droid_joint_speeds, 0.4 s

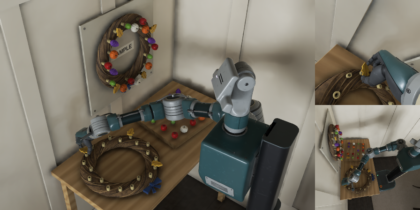R joints 70 6 -82 58 35 -66 68, 708 58 74, 3 1 -100, 99 -12 3, 24, tips 15 20 124, 15 72 126, 6 45 65, -10 41 58, -22 41 53. Torso joints 655. Base. Camera -247 903 1317, 43 -65 -62, -83 -56 0

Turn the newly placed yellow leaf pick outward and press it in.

[0.01, 0.01, 0.01, 0.03, 0.01, -0.02, -0.01, 0.69, 0.000, -0.015, 0.000, 0.000, 0.016, 0.000, 0.000, 0.000, 0.000, 0.000, 0.000, 0.000, 0.000, 0.000, 0.000, 0.000, 0.000, 0.000, 0.000]
